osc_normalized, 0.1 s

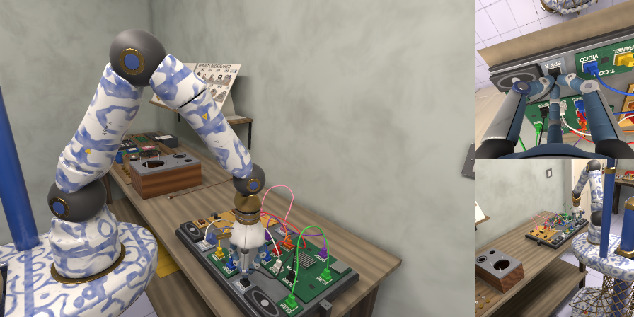R 376 -212 96, 1 0 -100, 71 70 0, 6, tips 0 -9 147, 11 7 147, -10 5 147. Base. Camera 17 -637 588, 57 75 -33, 80 -60 2

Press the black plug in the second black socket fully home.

[0.000, 0.000, 0.000, 0.000, 0.000, 0.000, 0.97, 0.000, 0.000, 0.000, 0.000, 0.000, 0.000, 0.000, 0.000, 0.000, 0.000, 0.000, 0.000]
